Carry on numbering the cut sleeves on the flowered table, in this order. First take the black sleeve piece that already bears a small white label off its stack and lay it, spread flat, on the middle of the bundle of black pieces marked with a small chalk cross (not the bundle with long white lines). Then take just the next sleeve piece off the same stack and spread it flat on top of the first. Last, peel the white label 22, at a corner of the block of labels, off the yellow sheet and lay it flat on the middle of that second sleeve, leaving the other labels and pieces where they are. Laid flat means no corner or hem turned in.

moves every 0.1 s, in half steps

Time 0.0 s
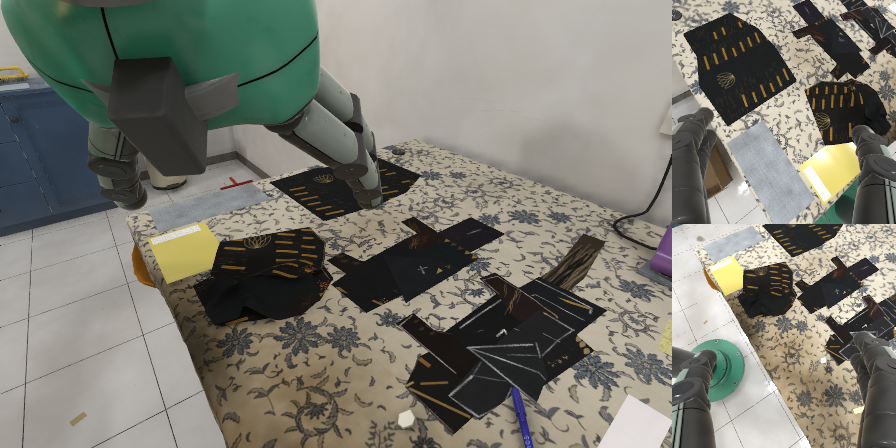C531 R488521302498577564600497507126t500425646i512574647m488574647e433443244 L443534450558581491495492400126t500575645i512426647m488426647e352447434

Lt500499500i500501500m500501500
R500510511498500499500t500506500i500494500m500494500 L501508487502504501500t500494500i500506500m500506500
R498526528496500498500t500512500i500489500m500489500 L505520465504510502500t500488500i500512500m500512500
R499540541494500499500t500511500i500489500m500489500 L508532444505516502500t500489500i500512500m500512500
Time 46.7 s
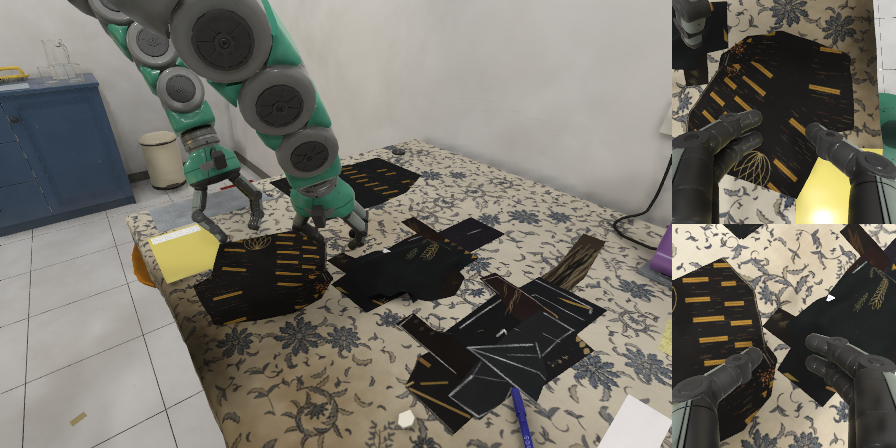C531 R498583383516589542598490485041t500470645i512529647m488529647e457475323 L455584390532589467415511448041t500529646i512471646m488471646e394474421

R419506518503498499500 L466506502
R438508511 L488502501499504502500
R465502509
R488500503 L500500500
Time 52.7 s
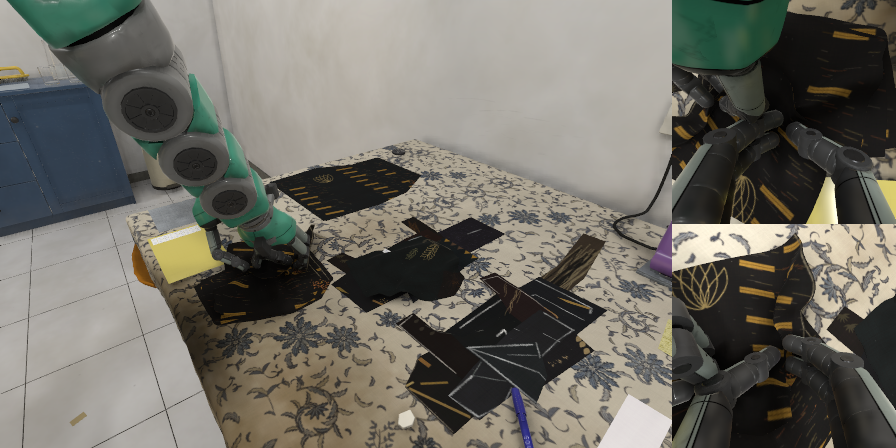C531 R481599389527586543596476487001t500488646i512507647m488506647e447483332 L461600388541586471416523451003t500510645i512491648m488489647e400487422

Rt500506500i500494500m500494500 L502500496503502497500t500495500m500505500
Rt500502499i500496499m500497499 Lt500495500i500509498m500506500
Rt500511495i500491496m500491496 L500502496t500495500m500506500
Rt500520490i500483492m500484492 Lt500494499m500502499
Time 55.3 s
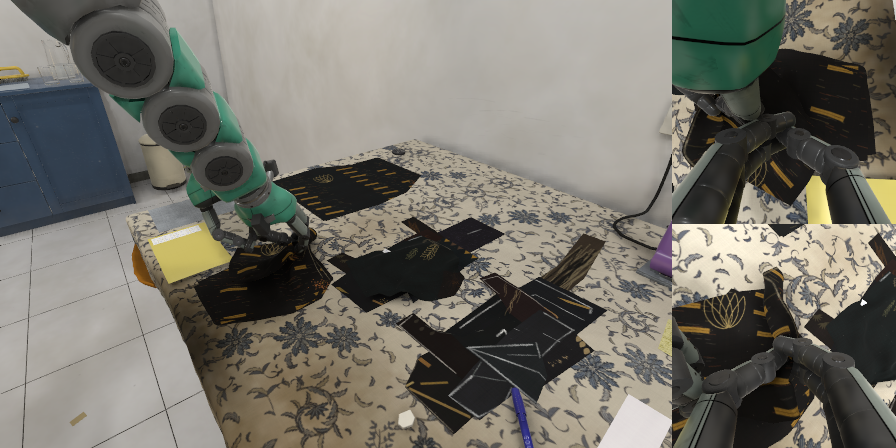C531 R483587386529586542596475486000t500495644i512498645m488505647e443474330 L462587384542586472416525452000t500500644i512502645m488498646e397477416

Lt500506502i500493502m500497501
Lm500497501
Lt500506502
hold
Lt500506502i500492503m500496501
Lt500506501
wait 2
R504508495499498506500 L498498499502496505500t500506502i500491503
R511516490500494515500 L494496499504492511500t500515503i500482504m500487503
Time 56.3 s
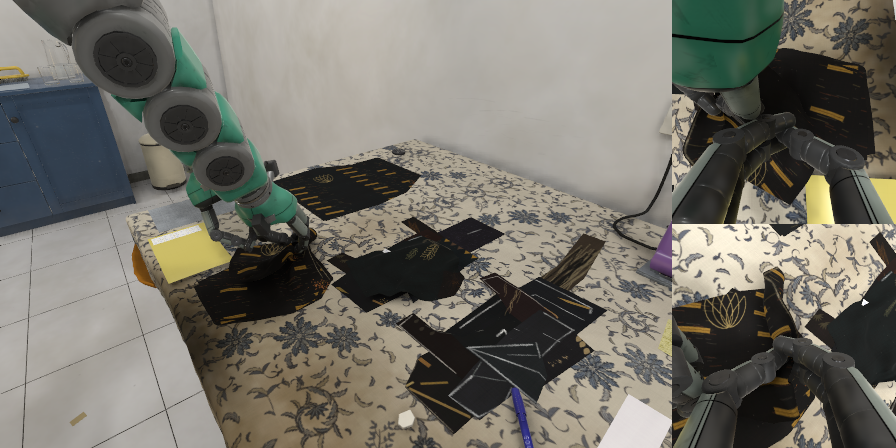C531 R483588385527587542596477486000t500495644i512498645m488505647e444474329 L462587384541587473416524451000t500501642i512502644m488498645e398476415

R515518487500492520500 L488496497505488518500t500528503i500470504m500474503
R516518485502492521500 L484494497507486523500t500533503i500464504m500469502
R513520486502492521500 L482494496508486526500t500524501i500475502
R515518487502494521500 L482494496508484526500t500511500i500488500m500489499
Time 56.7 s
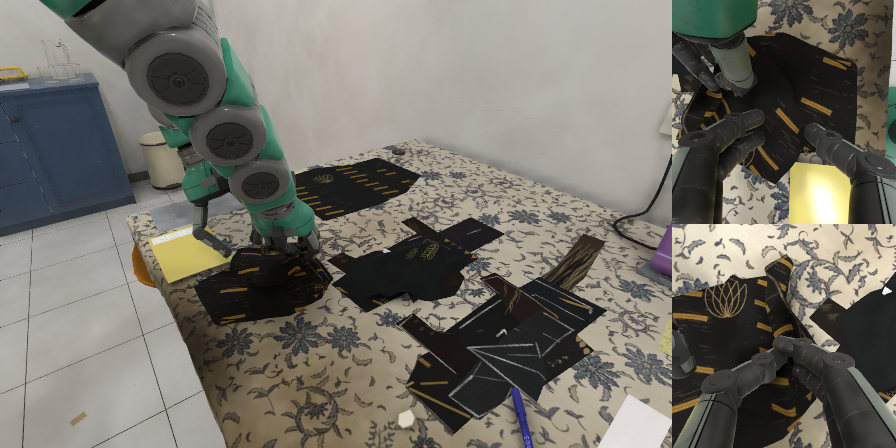C531 R485592382511589543599491492000t500495644i512498645m488504647e454479323 L459586383530593480418515444044t500531645i512470648m488471648e403469403

R513520486500494520500 L484494497509484524500t500503500i500497499m500497499
R510518487501494518500 L486492498507486523500
R510508493502496510500 L490494498505488518500t500499500m500501500
L492496499505492513500i500501500
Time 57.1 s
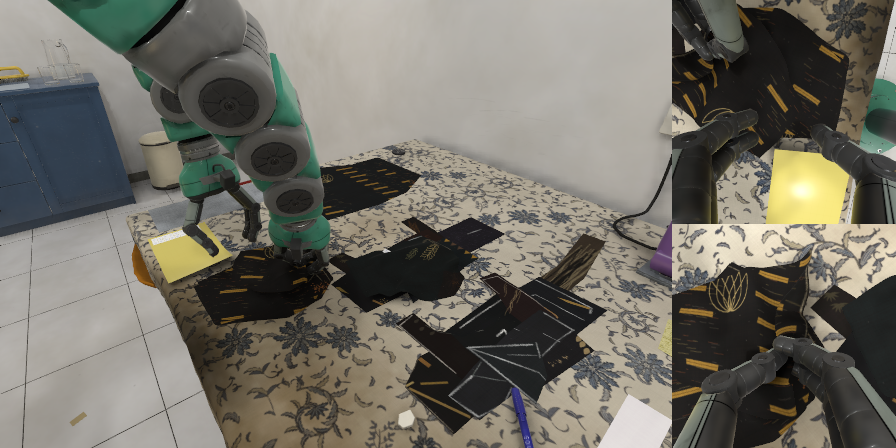C531 R488595380500590544600503496000t500495644i512498645m488504647e462484320 L456585383518597487423506437050t500534645i512468647m488468647e407465391

L494500499503496508500t500499501i500501500m500501500
Lt500499501
hold
Lt500499500
Lt500499500i500501500m500501500
Lt500499500
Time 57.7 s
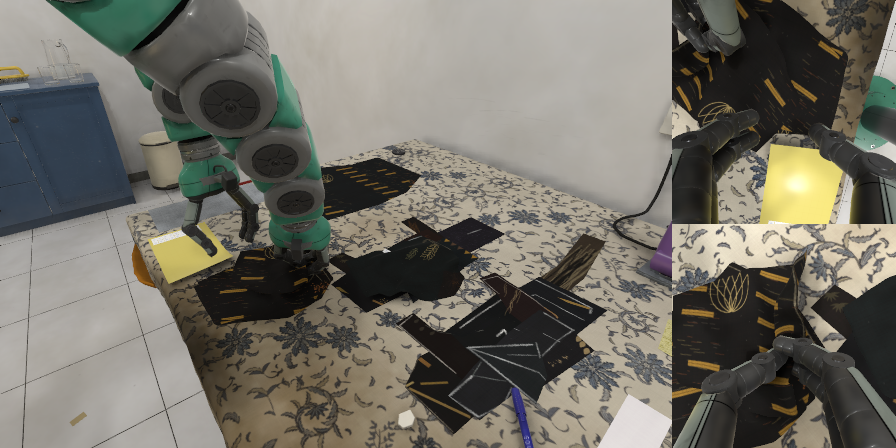C531 R488595380499590544600503496000t500495644i512498645m488504647e462484320 L455585383514598489424504435047t500532646i512469647m488469647e408465389

L503500499502500501500
R501502498503492503500 L512508499506502505500
R501502498506482505500 L522516499509504509500t500499500m500501500
R503500499508474506500 L529518498512504512500
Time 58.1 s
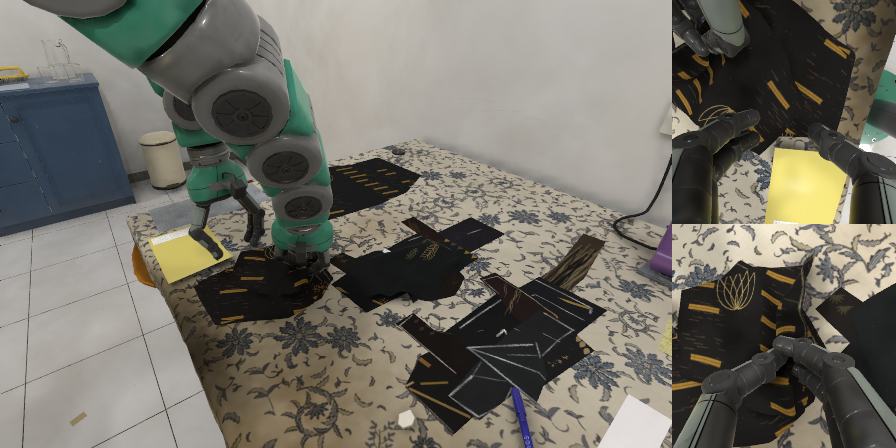C531 R487595380493588546600505505000t500495644i512498645m488504647e464486318 L458587383509599493423503436046t500532646i512469647m488469647e412466385

R504500502511470505500 L528518497514504513500
R501502498512468508500 L521522496513504510500
R503502499514466508500 L521520498510504507500
R504500500514466508500 L516522498505502504500
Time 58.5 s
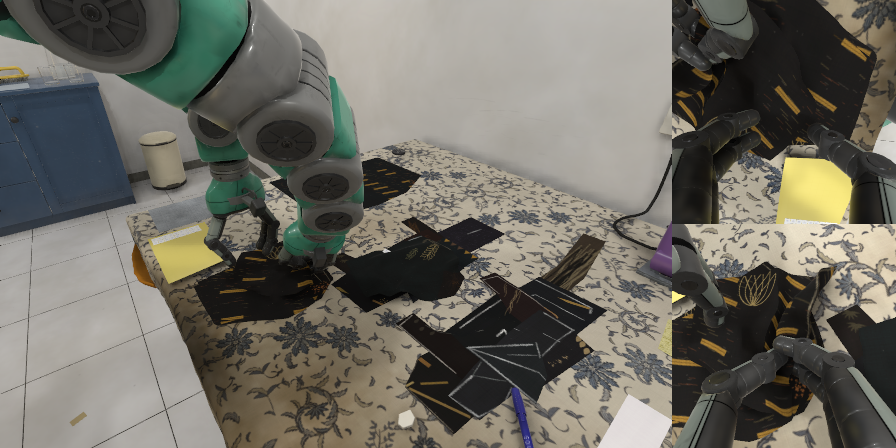C531 R488595380477583551595509529000t500495644i512498645m488505648e469492315 L462591383502600501421502439045t500531646i512469647m488470647e421472377

R504502500512468508500 L513526499
R502504501510474507500 L513528501
R502500501507482503500 L511526500
R500500500504490502500 L506516501
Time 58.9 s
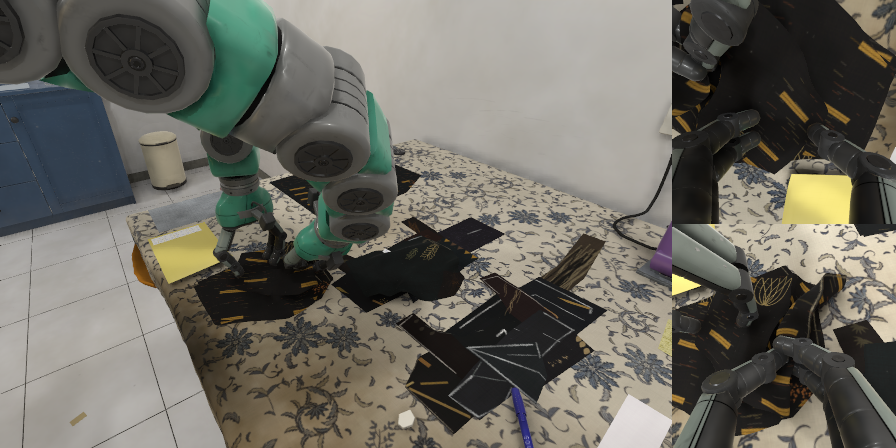C531 R488595380465579551589510545000t500495644i512498645m488505648e473499317 L465597383501600501421502439045t500531646i512469647m488470647e425477376

hold
hold
hold
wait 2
L500504500
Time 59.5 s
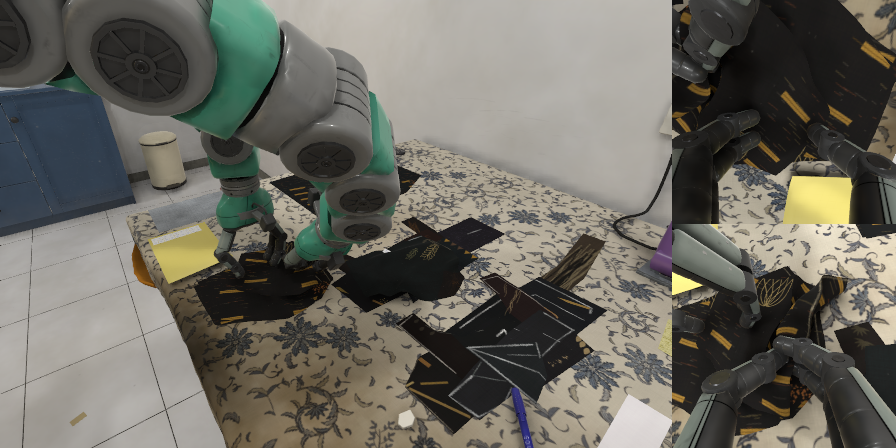C531 R488595380464578551588510546000t500495644i512498645m488505648e473500317 L465597383502600501421502439045t500531646i512469647m488470647e425477376

L500510500
L500512500
L500512500
L500512500
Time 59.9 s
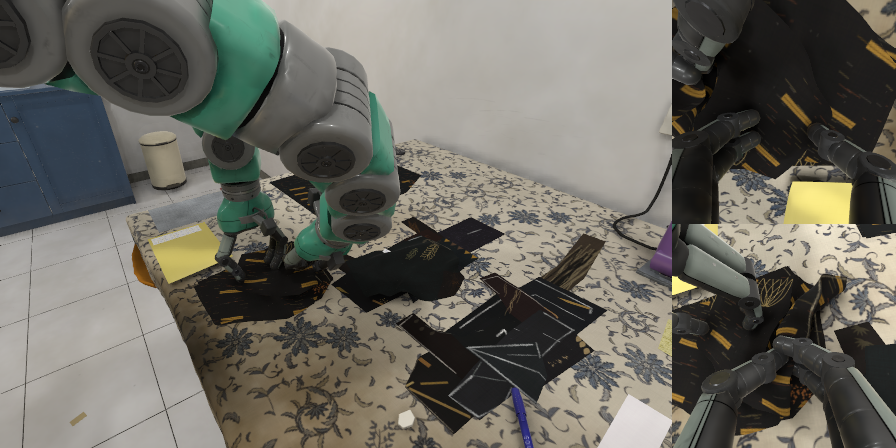C531 R488595380464578551588510546000t500495644i512498645m488505648e473500317 L465599383502600501421502439045t500531646i512469647m488470647e426479377

L500512500
L500512500
L500500500i500501499
hold
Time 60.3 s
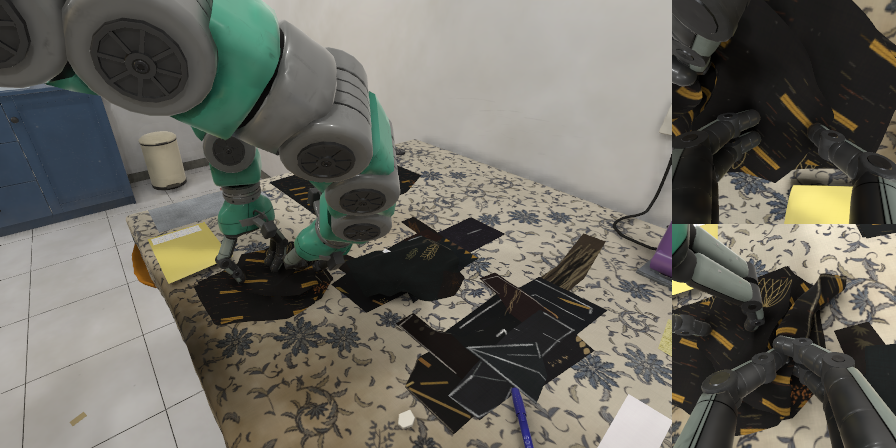C531 R488595380464578551588510546000t500495644i512498645m488505648e473500317 L465600383502600501421502439045t500531645i512469647m488470647e426479377

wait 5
L500502500
hold
L500504500
hold
hold
R496502500
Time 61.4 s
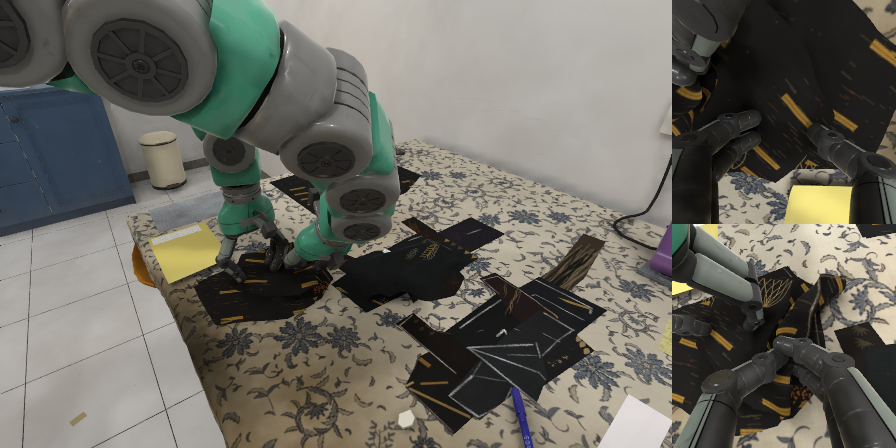C531 R488595380464578551588510546000t500495644i512498645m488505648e473500317 L465600383502600501421502439044t500531645i512470646m488470647e426480377

R491502500 L500504500499500502500t500501500m500500499
R489502500
R489502500
R494502499 L500502500
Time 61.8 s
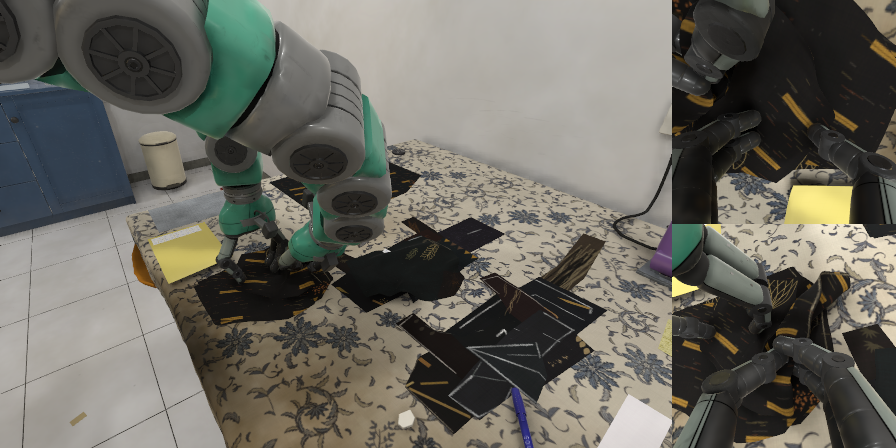C531 R485596380464578551588510546000t500495644i512498645m488505648e472499317 L465600383501600501421501439044t500531645i512470646m488470646e427480377

Li500499501
hold
Lm500500501
hold
Lt500497500i500503500m500502500
Lt500496500i500505500m500505500
L500504500t500495500
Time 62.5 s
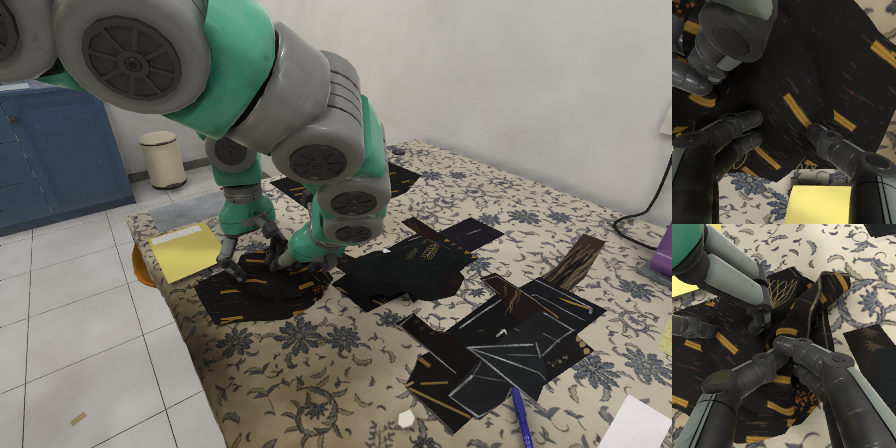C531 R485596380464578551588510546000t500495644i512498645m488505648e472499317 L465600383501600501421501439040t500529645i512473647m488472646e426480377

Lt500495500i500505500m500505500
Li500505500m500505500
Lt500495500i500505500m500505500
Li500505500m500505500
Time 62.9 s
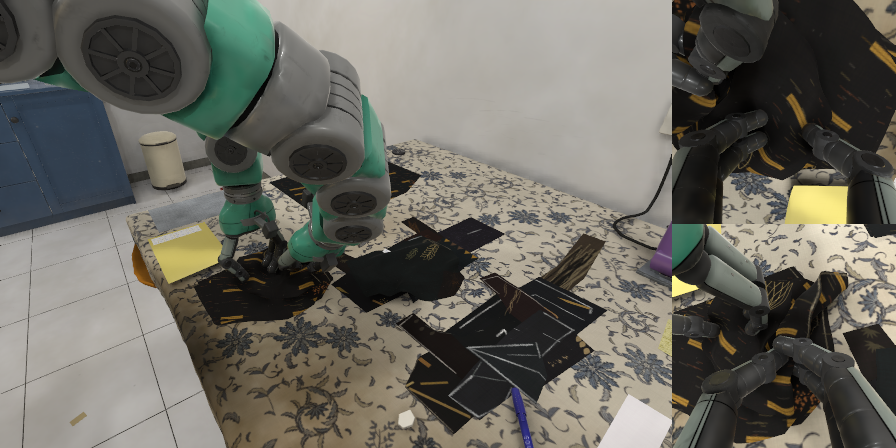C531 R485596380464578551588510546000t500495644i512498645m488505648e472499317 L465600383501600501421501439031t500525645i512477647m488477646e427480377

Lt500495500i500505500m500505500
Lt500495500i500505500m500505500
Lt500495500i500505500m500505500
Lt500495500i500505500m500505500
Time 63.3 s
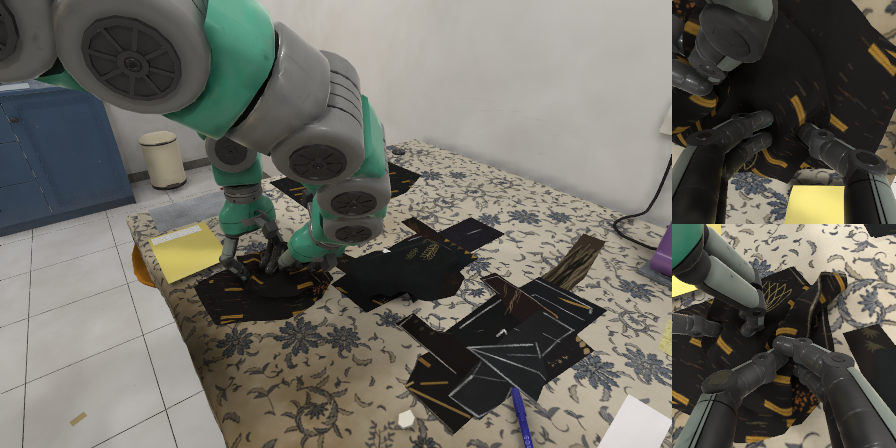C531 R485596380464578551588510546000t500495644i512498645m488505648e472499317 L465600383501600501421501439024t500522646i512481647m488481647e427480377

Lt500494500i500505500m500505500
Lt500494500i500505500m500505500
L500502500t500494500i500505500m500505500
Lt500494500i500505500m500505500
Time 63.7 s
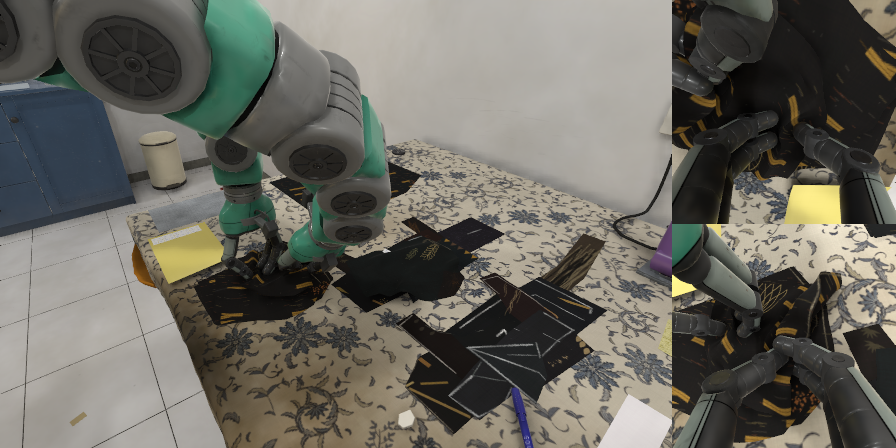C531 R485596380464578551588510546000t500495644i512498645m488505648e472499317 L465600383501600501421501439012t500516646i512487647m488487647e427480377

L498504499t500494499i500506500m500505500
Lt500493499i500506500m500505500
Li500506500m500506500
Lt500494500i500506500m500506500
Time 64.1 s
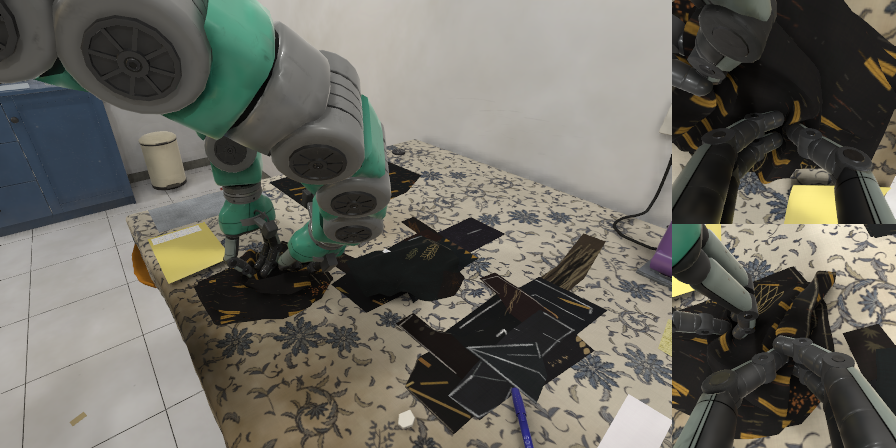C531 R485596380464578551588510546000t500495644i512498645m488505648e472499317 L465600383501600501421501439001t500510646i512492647m488492647e426480377

Lt500495500i500506500m500506500
Lt500494500i500506500m500506500
Lt500497499i500504499m500503499
Lt500487494i500511495m500511495
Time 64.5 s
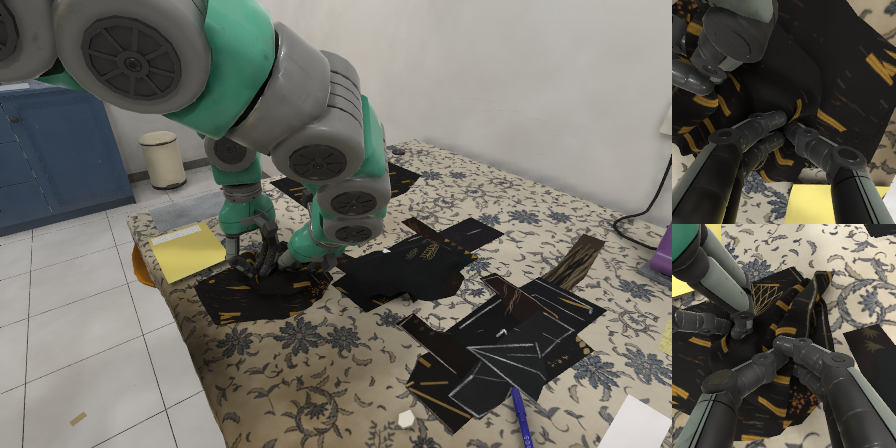C531 R485596380464578551588510546000t500495644i512498645m488505648e472499317 L465600383501600501421502439000t500509647i512495648m488494648e426479377

L498504499t500478488i500518491m500518491
Lt500473484i500522488m500522488
hold
Lm500521489
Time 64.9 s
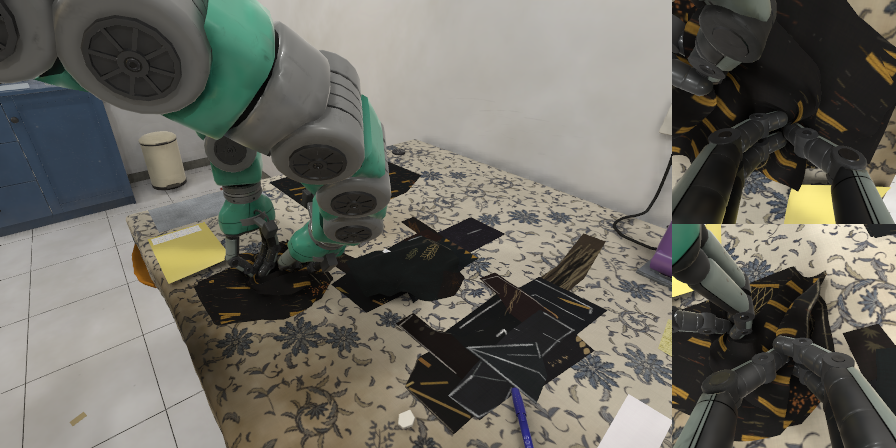C531 R485596380464578551588510546000t500495644i512498645m488505648e472499317 L465600383501600501421501439000t500508646i512495647m488496647e426480377

hold
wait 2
R501496498497508497500 L499494502494500495500
R503490499495516491500 L497484501488502488500
R503482499492522488500 L497474501482504481500
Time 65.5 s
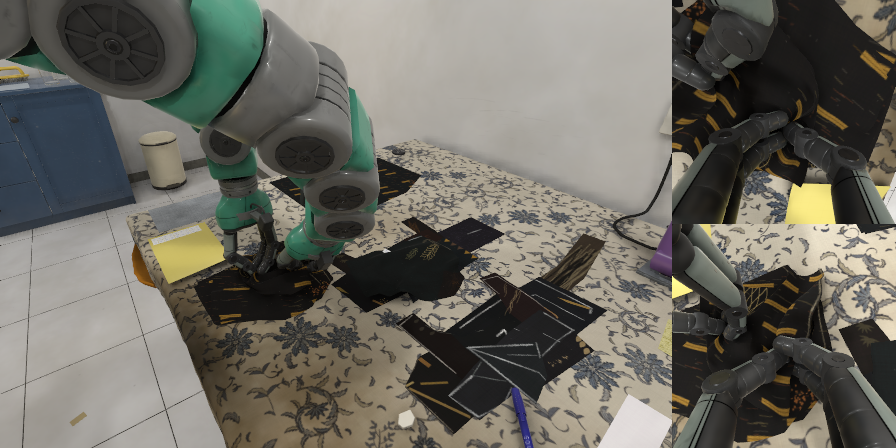C531 R486595380471581551592508539000t500495644i512498645m488505648e471496315 L465598383507600495421503439000t500508646i512496647m488496647e424478381

R505478498490526484500 L496468500478504477500
R504478495490528484500 L494468499475504478500
R505478498490528484500 L498468499478504477500
R503482497491524487500 L496474500480504480500
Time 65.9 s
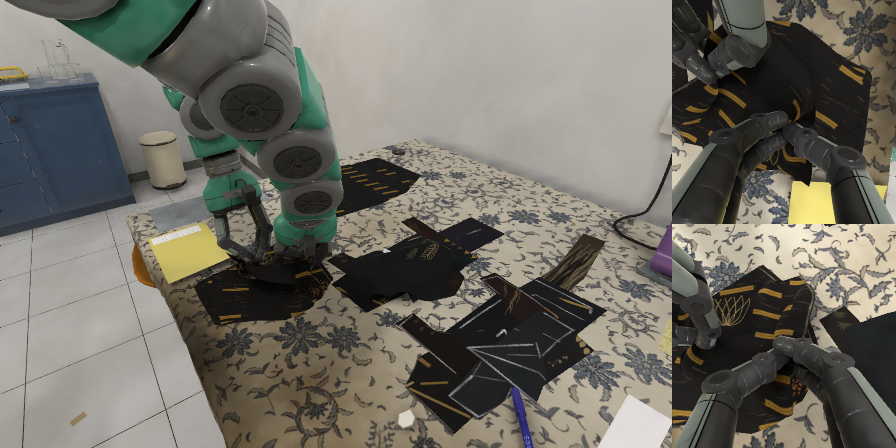C531 R487591379491587548598499519000t500496644i512498645m488505648e465485313 L464591382523595479419506441000t500507646i512496647m488496647e413473398

R503488497493518490500 L497482501484504486500
L500492500492502494500
R502496501499504497500 L500498500
hold
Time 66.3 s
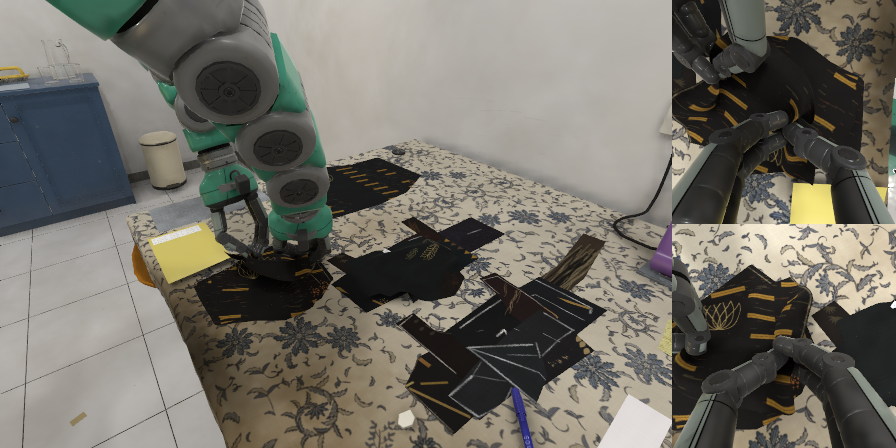C531 R488589379497588547599496513000t500495644i512498645m488505648e462481314 L464589382527593474419507442000t500507646i512496647m488496647e408474406

R500500500
L500500500
hold
hold
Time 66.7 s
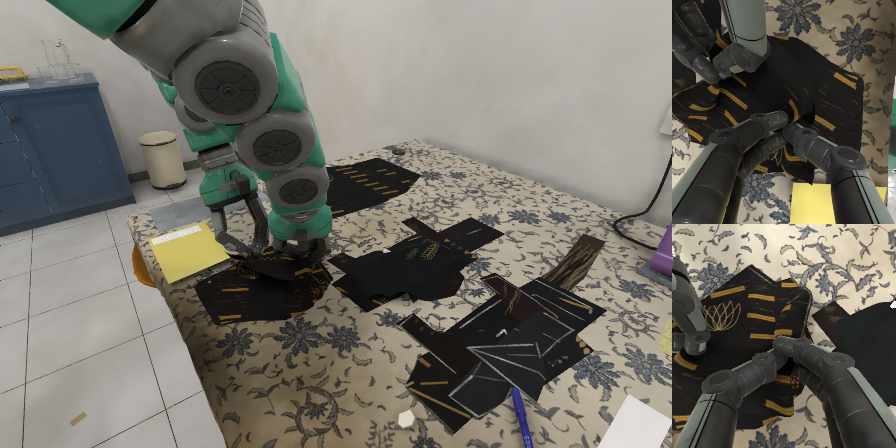C531 R488589379497588547599496513000t500495644i512498645m488505648e461481314 L464589382527593474419507442000t500507646i512496647m488496647e408474406

hold
hold
hold
hold
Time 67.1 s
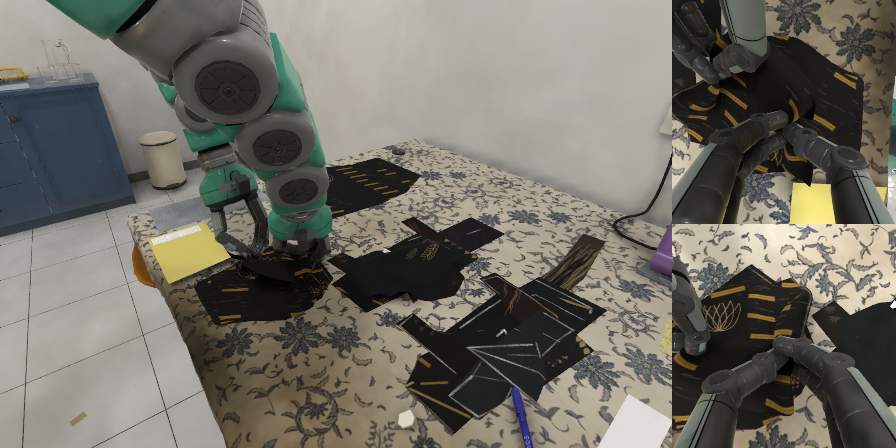C531 R488589379497588547599496513000t500495644i512498645m488505648e461481314 L464589382527593474419507442000t500507646i512496647m488496647e408474406

hold
hold
hold
hold
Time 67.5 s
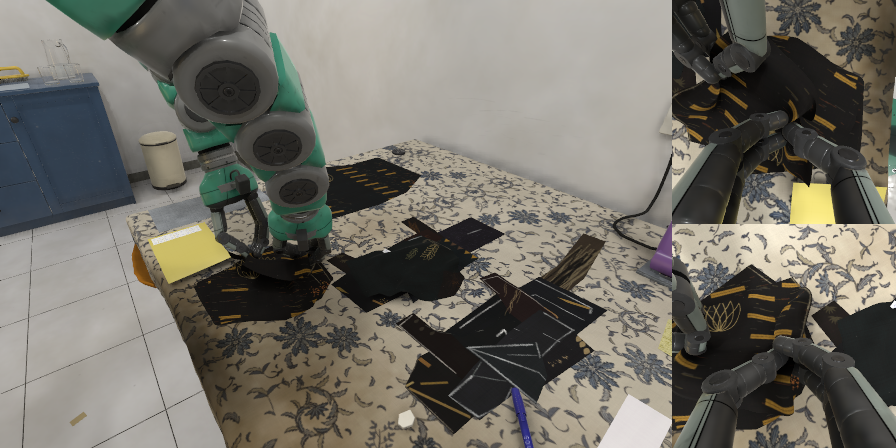C531 R488589379497588547599496513000t500495644i512498645m488505648e461481314 L464589382527593474419507442000t500507646i512496647m488496647e408474406

hold
hold
hold
hold
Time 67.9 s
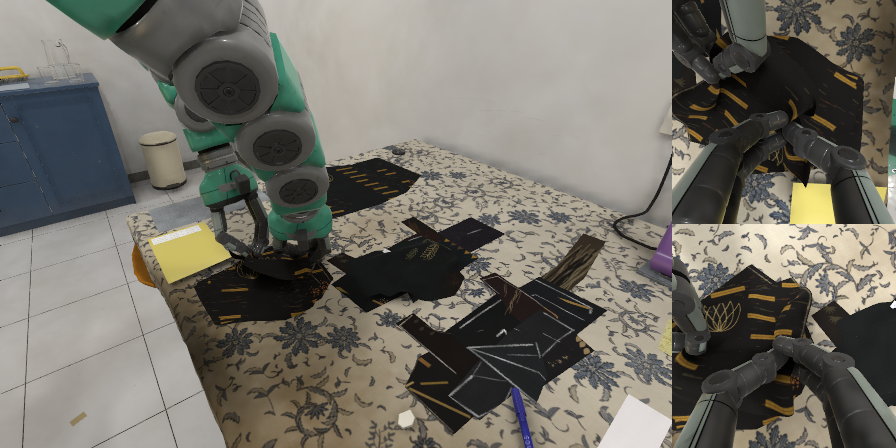C531 R488589379497588547599496513000t500495644i512498645m488505648e461481314 L464589382527593474419507442000t500507646i512496647m488496647e408474406

hold
hold
hold
hold
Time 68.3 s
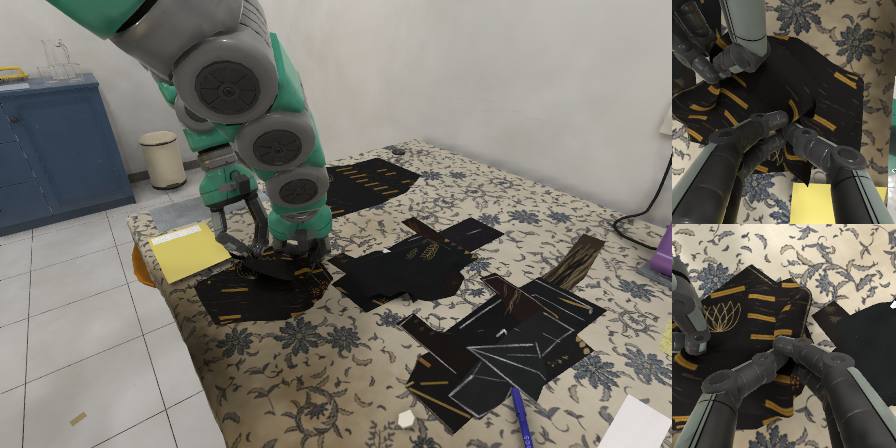C531 R488589379497588547599496513000t500495644i512498645m488505648e461481314 L464589382527593474419507442000t500507646i512496647m488496647e408474406

hold
hold
hold
hold
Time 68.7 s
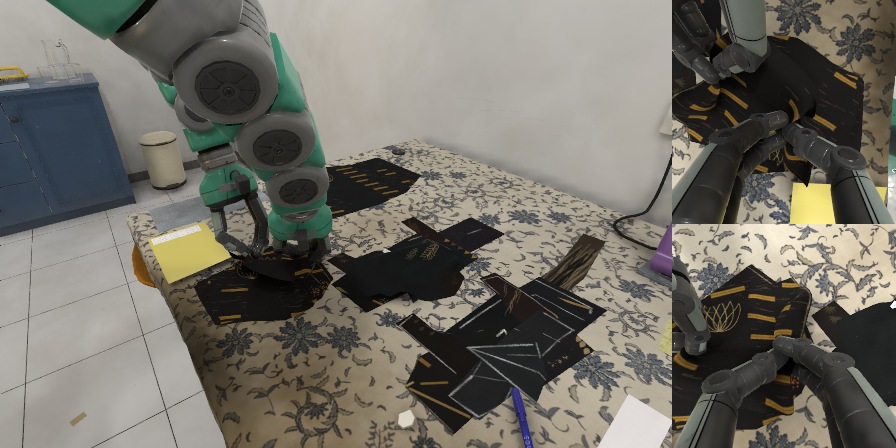C531 R488589379497588547599496513000t500495644i512498645m488505648e461481314 L464589382527593474419507442000t500507646i512496647m488496647e408474406

hold
hold
hold
hold
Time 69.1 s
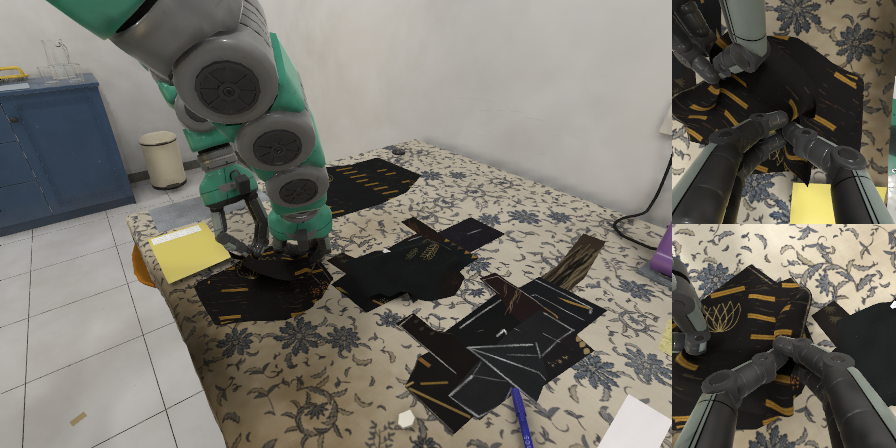C531 R488589379497588547599496513000t500495644i512498645m488505648e461481314 L464589382527593474419507442000t500507646i512496647m488496647e408474406

hold
hold
hold
hold
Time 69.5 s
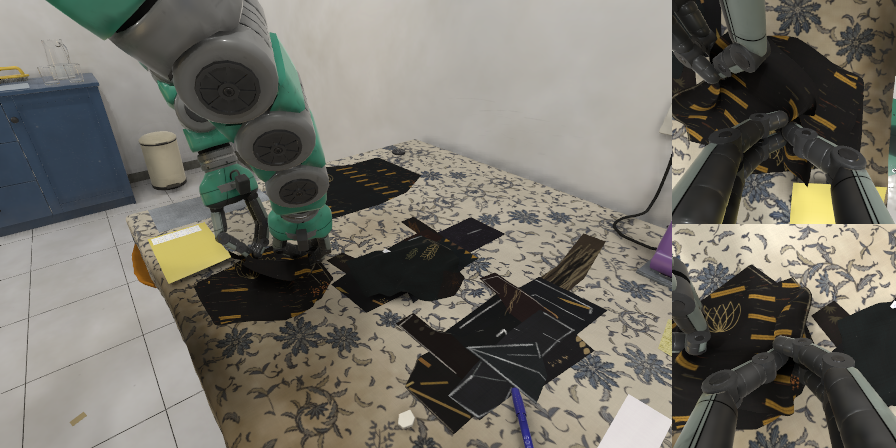C531 R488589379497588547599496513000t500495644i512498645m488505648e461481314 L464589382527593474419507442000t500507645i512496647m488496647e408474406

hold
hold
hold
hold
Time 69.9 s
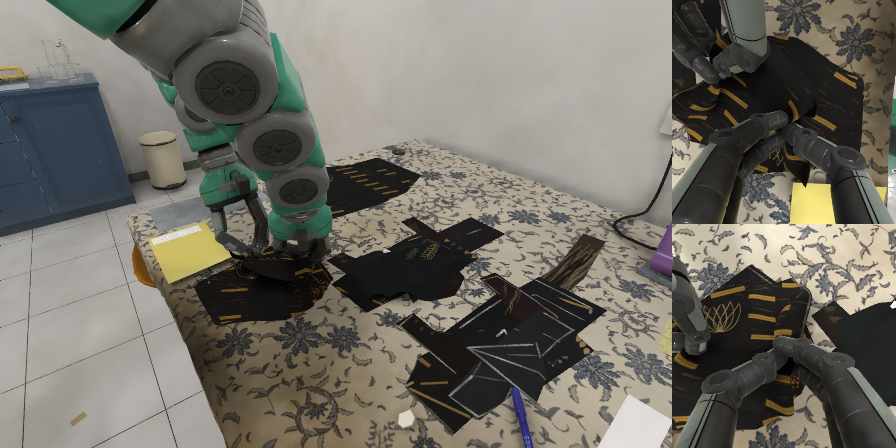C531 R488589379497588547599496513000t500495644i512498645m488505648e461481314 L464589382527593474419507442000t500507645i512496647m488496647e408474406

hold
hold
hold
hold
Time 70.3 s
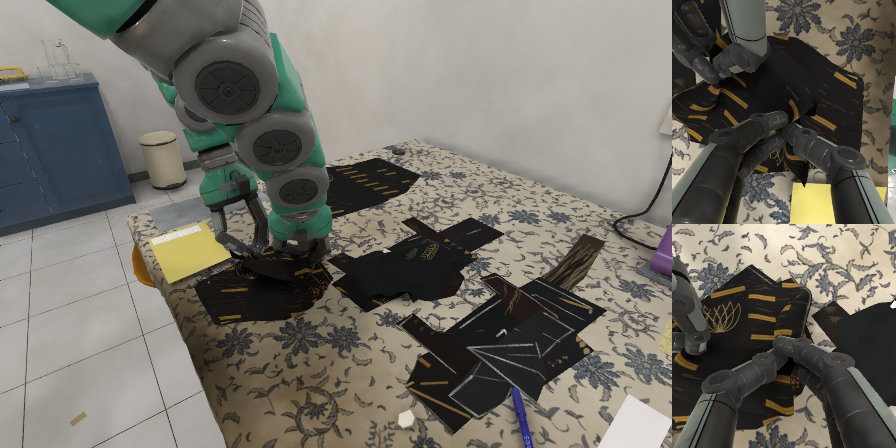C531 R488589379497588547599496513000t500495644i512498645m488505648e461481314 L464589382527593474419507442000t500507645i512496647m488496647e408474406

R504476502 L504476500500498500500
R510448502498502499500 L509450500
R516428503497506501500 L513430499500496500500
R518422504497506501500 L517422501499494497500
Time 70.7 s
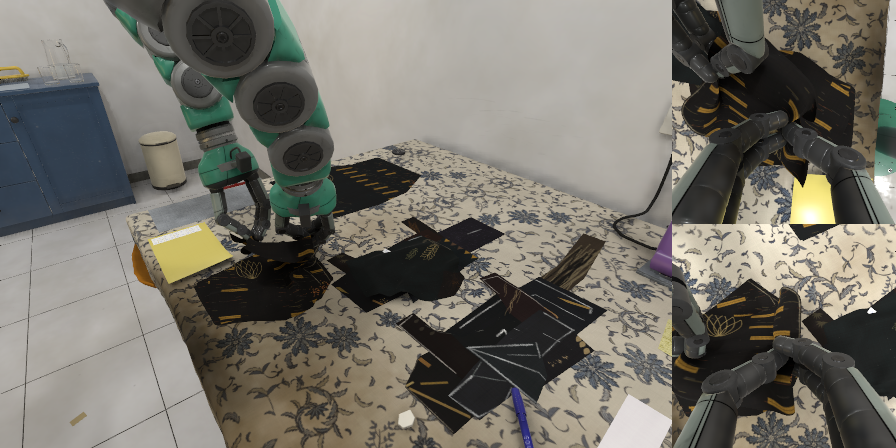C531 R490578379498589546599496510000t500495644i512498645m488505648e459474315 L467578382528593474421507440000t500507645i512496647m488496647e406467403

R519418506497506501500 L520420500498494499500
R524420511498506499500 L522424501499496502500
R536430518498506499500 L534432511500494500500
R551444528498506499500 L550442520500492500500
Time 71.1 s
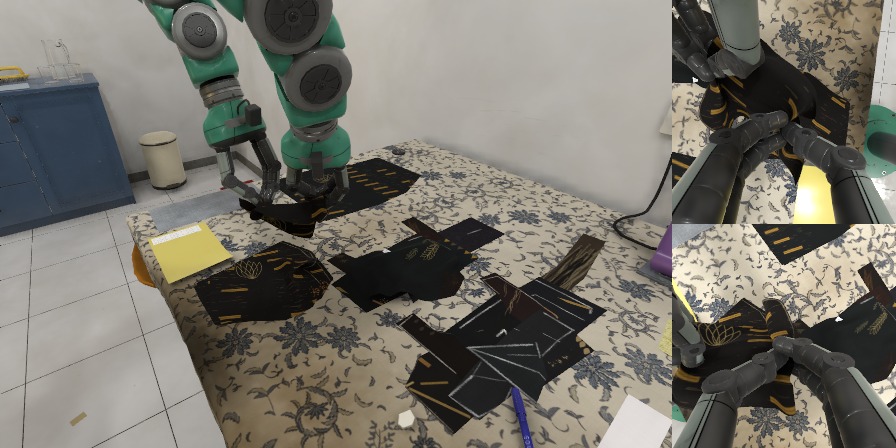C531 R495564381501590545600496506000t500495644i512498644m488505648e455465317 L471564383529593475423507437000t500507645i512496647m488496647e403458400

R560466536497506501500 L563464531500490500500
R571484543498508499500 L568484535500490500500
R572500546499508497500 L570496538500490500500
R571502547501508498500 L574498540501490498500
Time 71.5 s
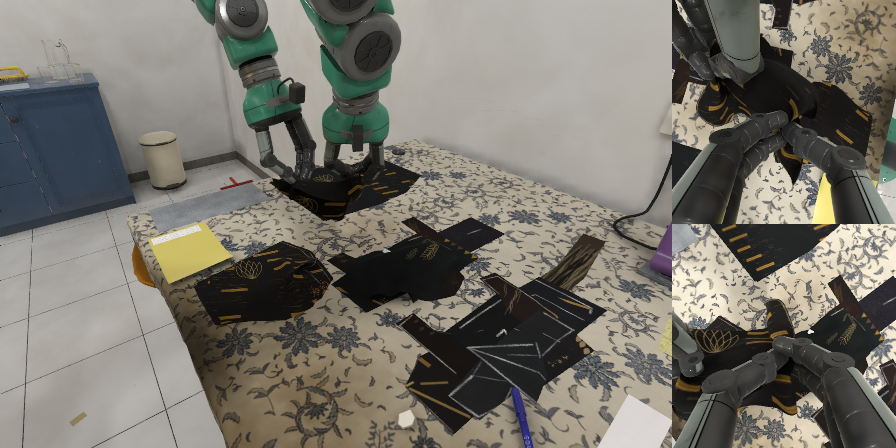C531 R511558391503590543600496501000t500496644i512498644m488505648e461469327 L487558391530593477428506431000t500507645i512496647m488496647e411460400

R573504548501508498500 L574502540501490498500
R573500546502510496500 L571502541501490498500
R574504545500510496500 L571500541501490498500
R571504541499508497500 L569502538499492497500
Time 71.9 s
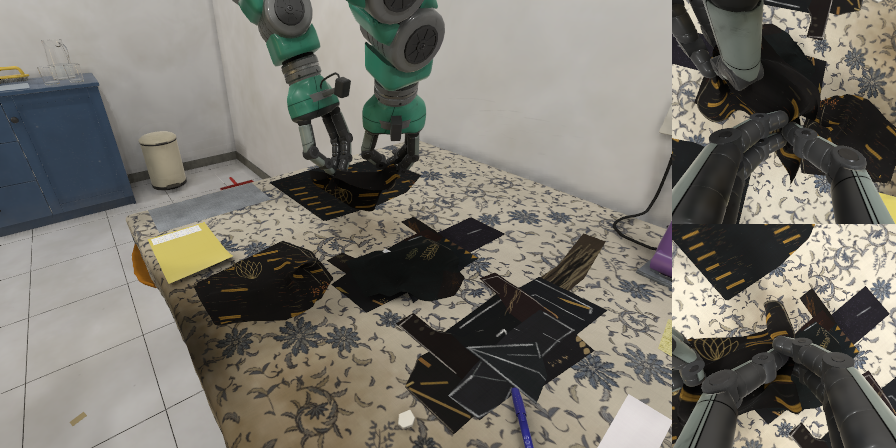C531 R525558399506591542600496496000t500496644i512498644m488505648e469480337 L501558399531593479432506427000t500507645i512496647m488496647e423467402

R560504538501506498500e541568532 L560502532499492497500
R548504530502506496500 L549502529501492498500
R528504517 L528502517
hold
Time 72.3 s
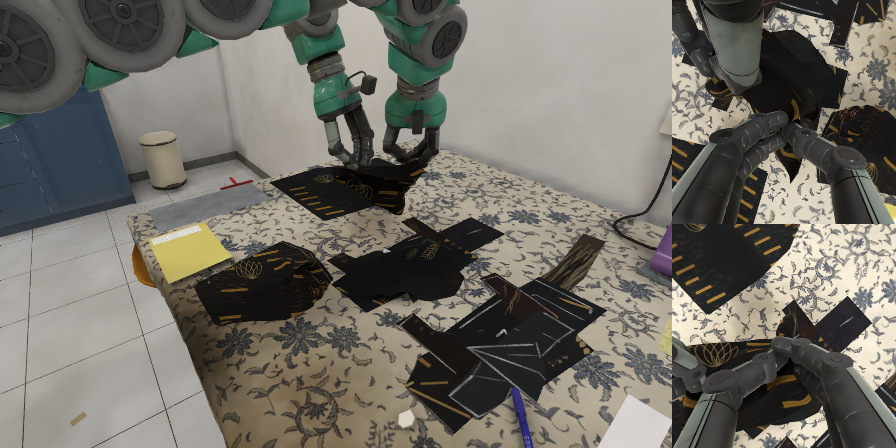C531 R535558406508591541600495492000t500496644i512497644m488505647e476493343 L511559404532593480436506424000t500507645i512496647m488496647e430474403

R503504499
L500498500
hold
hold
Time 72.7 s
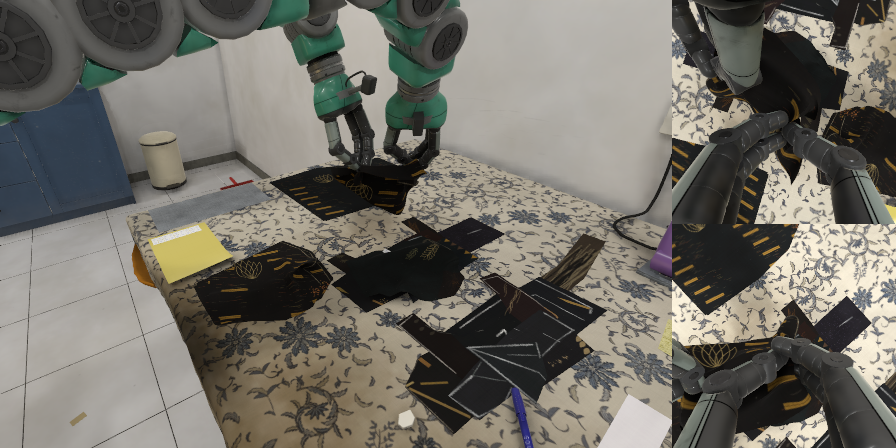C531 R535559406508590542600494492000t500496644i512497644m488505648e476493342 L511558404533593481436507424000t500507645i512496647m488496647e430474403

hold
L499500502
hold
hold
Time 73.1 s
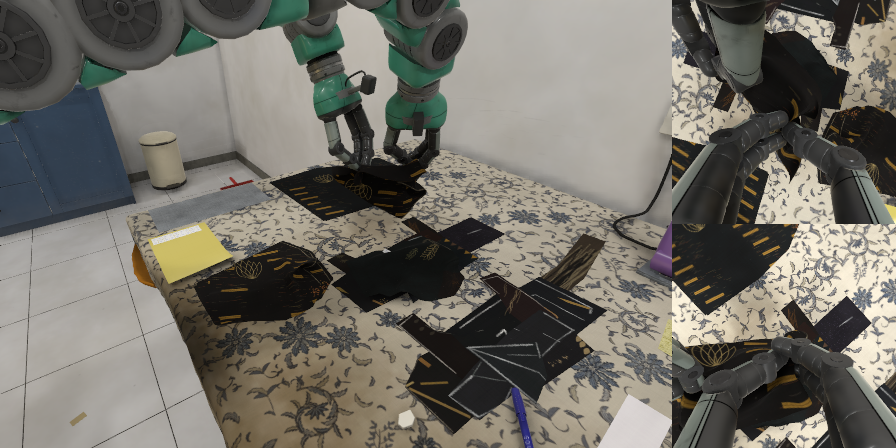C531 R535559406509590542600494492000t500496644i512497644m488505648e476493342 L511558404533593481436507424000t500507645i512496647m488496647e430474403

hold
hold
hold
hold
